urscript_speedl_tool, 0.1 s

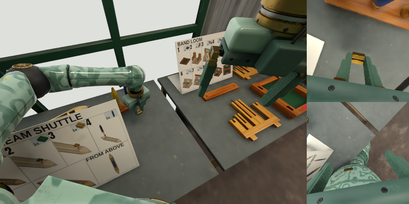R 157 176 168, 0 100 0, 98 0 -21, 110. L -72 495 362, 0 100 0, 76 0 65, 25. Camera 1386, 0 76 64, 100 0 0

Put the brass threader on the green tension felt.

speedl(in_tool([0.000, 0.000, 0.000, 0.00, 0.00, 0.00]), a=5) # right
rq_move(0) # right
speedl(in_tool([0.104, -0.040, -0.208, -0.03, 0.01, -0.04]), a=5) # left
rq_move(255) # left
